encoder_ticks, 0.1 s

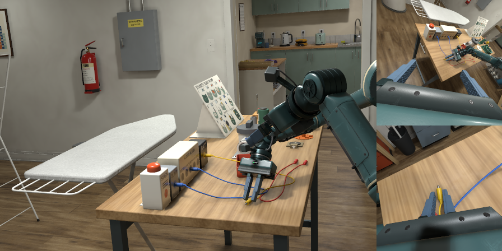R joints 34 61 -50 101 -93 50 -39, 476 -232 870, 30 55 -78, 88 -48 0, 18. L joints 50 48 -22 126 -93 76 17, 435 118 1173, 40 -74 -54, -76 -60 26, 110. Torso joints 430. Base. Camera 521 1094 1415, 10 -97 -22, -99 -8 -7
2435,2739,1476,3197,991,2618,1609,18,2618,2590,1796,3477,993,2913,2245,110,430,0,0,2048

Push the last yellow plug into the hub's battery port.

2431,2735,1474,3191,989,2614,1605,18,2617,2590,1796,3477,993,2913,2245,110,430,0,0,2048
